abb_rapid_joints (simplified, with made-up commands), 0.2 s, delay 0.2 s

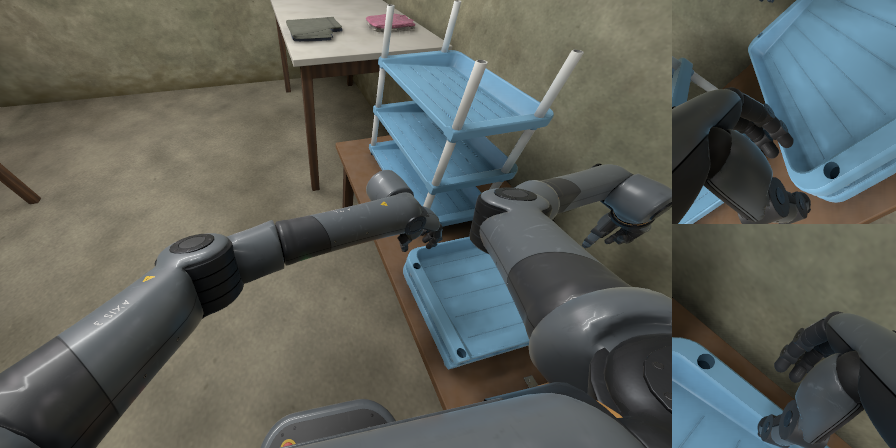R joints 63 23 108 62 -71 -46 5, 415 -752 674, 0 0 -100, 16 -99 0, 46, tips 16 15 124, 26 78 125, 6 78 125, -13 40 67. L joints 68 -2 -73 67 67 -49 -7, 484 -288 671, 1 0 -100, -10 100 0, 47, tips 17 -15 123, 26 -78 124, 6 -78 125, -15 -79 121. Torso joints 479. Base. Head -10 50. Camera 126 -14 1229, 63 -11 -77, -18 -98 0
T_ROB_R: MoveAbsJ [63.5,23.1,107.6,61.9,-71.0,-45.8,5.4], v10, fine, tool0;
T_ROB_R: g_MoveTo 46.1;
T_ROB_R: Set_thumb [16.4,15.3,123.8];
T_ROB_R: Set_index [26.3,77.6,124.6];
T_ROB_R: Set_middle [5.6,78.2,124.7];
T_ROB_R: Set_ring [-13.1,40.0,66.8];
T_ROB_L: MoveAbsJ [67.5,-1.5,-72.8,66.6,67.3,-48.8,-7.2], v10, fine, tool0;
T_ROB_L: g_MoveTo 46.8;
T_ROB_L: Set_thumb [16.9,-14.9,123.3];
T_ROB_L: Set_index [26.4,-78.0,124.4];
T_ROB_L: Set_middle [5.6,-78.4,124.8];
T_ROB_L: Set_ring [-15.4,-78.7,121.3];
Set_torso [478.8];
Set_base [0.0,0.0,0.0];
Set_head [-10.1,50.0];

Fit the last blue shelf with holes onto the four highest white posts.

T_ROB_R: MoveAbsJ [58.4,26.0,106.5,52.2,-76.2,-43.7,19.7], v200, fine, tool0;
T_ROB_R: g_MoveTo 46.5;
T_ROB_R: Set_thumb [16.4,15.0,123.8];
T_ROB_R: Set_index [26.2,78.0,125.3];
T_ROB_R: Set_ring [-13.2,40.0,66.5];
T_ROB_L: MoveAbsJ [70.3,-3.5,-78.2,63.1,72.4,-44.1,-8.0], v150, fine, tool0;
T_ROB_L: Set_thumb [17.2,-14.4,123.3];
T_ROB_L: Set_index [26.7,-77.8,124.4];
T_ROB_L: Set_middle [5.6,-78.3,124.8];
T_ROB_L: Set_ring [-15.1,-78.6,121.3];
